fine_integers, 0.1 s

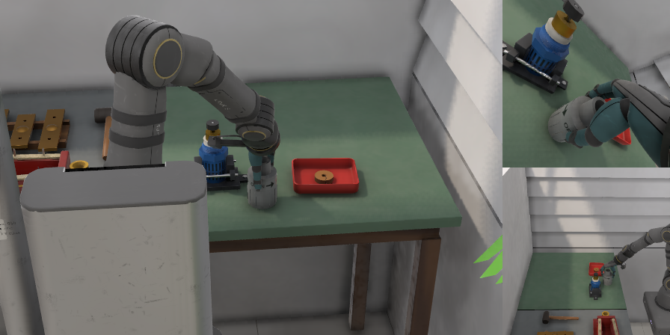R 377 -223 60, 0 0 -100, 95 -32 0, 49, tips 13 10 105, 20 71 105, 5 71 105. Base. Camera -970 -88 935, 84 -7 -53, -9 -100 -1
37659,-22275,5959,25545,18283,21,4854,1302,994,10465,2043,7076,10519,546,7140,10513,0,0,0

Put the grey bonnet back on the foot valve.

37979,-22126,10213,22074,22351,37,3377,1471,3578,9926,1914,5738,10338,530,5685,10227,-13,-3,-3
